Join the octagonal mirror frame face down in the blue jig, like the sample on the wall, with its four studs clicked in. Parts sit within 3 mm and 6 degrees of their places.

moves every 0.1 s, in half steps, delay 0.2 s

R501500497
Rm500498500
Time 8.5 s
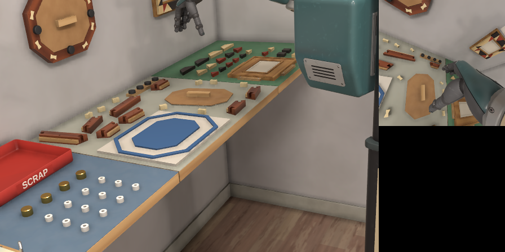C522 R490587660500600500438500578096t515488623i521606624m504606625r487607622l472604602e581570658

Ri498500500m500481499r500489501l500498501
R500498496i496500500m500456485r500458494l502476507
Ri495500500m502444462r502436467l506446496
Rm502458456r503448447l507438468
Ri498500500m502482468r502476456l504462454
Rm501496486l502488462
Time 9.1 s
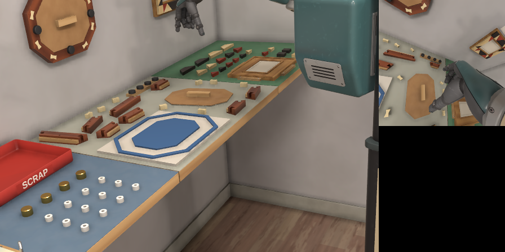C522 R490587660500600500438500578073t515488623i516605624m505548592r489543592l477551598e581570658

Rm500499494l500500484
Rm500500496r500501495l501500494
Rm500500497r500500498l500500498 B502502505
Rr500500498 B508506518
R496500498r500500498 B517511535
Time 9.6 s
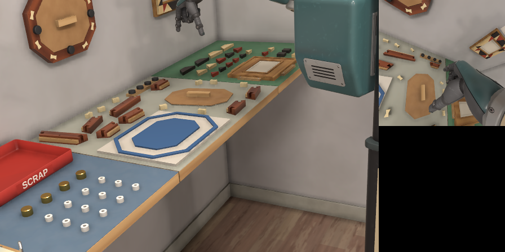C522 R490587660500600500437500578072t515488623i516605624m506544575r490540568l479539560e580570658

Rr500500498 B524517551
B529521562
B531523567
B531523566
B528521561
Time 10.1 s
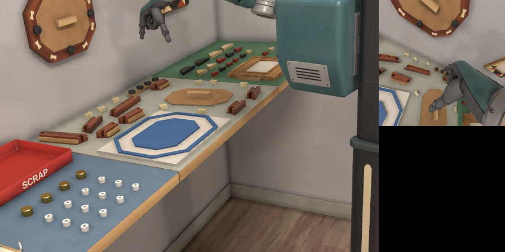C522 R453588642500600500424501565072t515488623i516605624m506544575r490540566l478539560e543570657

B523517550
B516512536
B508506518
hold
hold
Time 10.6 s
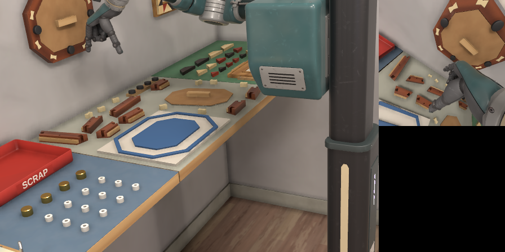C522 R425588621501600500414500551072t515488623i516605624m506544575r490540566l478539560e512570651

hold
hold
hold
hold
hold
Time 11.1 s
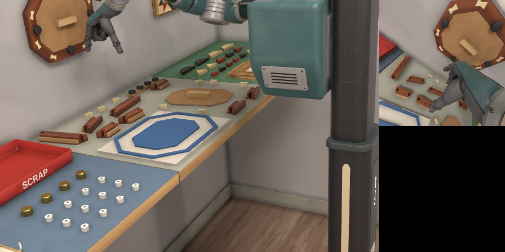C522 R427587622500600500414500552072t515488623i516605624m506544575r490540566l478539560e512570651

hold
hold
R501500495t500506501i500495501
R501500490t500511501i500489501
R500500484501498502500t500511501i500489501
R500500481t500513500i500488500
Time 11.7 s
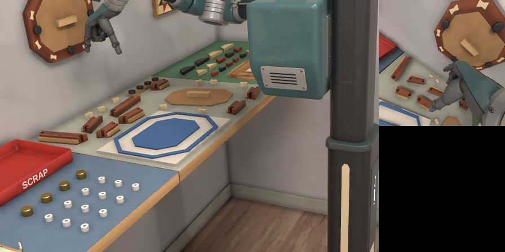C522 R426588621500600500414500552063t515493624i516600625m506544575r490540566l478539560e512570651

R501508478501496502500t500513500i500487500
R502520476t500513500i500487500
R502540476501496502500m500500499
R502560476t502529496i502473496m500500497r500501498l501501498
R502572476501498502500t500502500i500499500m500499500r500501500l501500500
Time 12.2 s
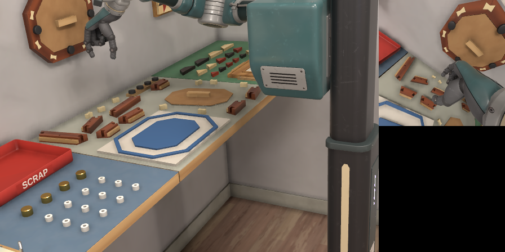C522 R426592616499600500413499549035t515512624i516581625m506544574r490540566l478539560e511573650

R502576476501498502500t501517497i501484497m500500499r500500499l501500499
R502578476501496502500t499488501i498513501m500500502r500500501l500500501e509542499
R502578476501496502500e508538498
R502578476501498502500m500500501e506540494
R502578476501498502500i500504501e507542491
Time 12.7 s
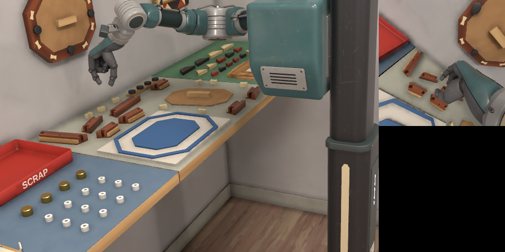C522 R426613610497600501412497547025t515519624i515575625m506543574r490540566l479539559e513585649

R501576478501498502500e507540491
R499568479501498502500
R501552486501498502500
R501532490501498502500
R501516495
